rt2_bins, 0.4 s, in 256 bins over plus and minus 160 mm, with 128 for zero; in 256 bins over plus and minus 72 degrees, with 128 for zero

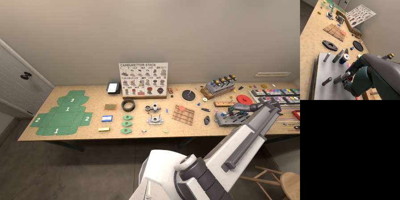R 623 -317 928, 0 1 -100, 32 95 1, 16, tips 14 30 122, 23 61 123, 6 62 122, -8 28 65, -17 31 57. Base. Camera 22 194 1678, 54 20 -82, 34 -94 0

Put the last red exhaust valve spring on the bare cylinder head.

0 128 128 128 128 128 128 212 128 119 131 129 132 129 128 135 130 128 128 130 127 128 127 128 128 128
